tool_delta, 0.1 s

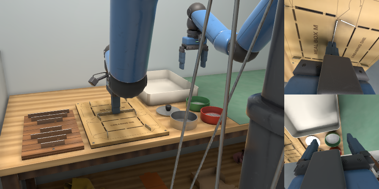R 223 294 1155, 0 100 0, 95 0 33, 94. L -98 430 971, 0 100 0, 35 0 -94, 1. Base. Camera 446, 0 35 94, 100 -1 0

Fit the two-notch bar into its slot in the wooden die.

R500500500 L499500501500500500517 B500500500
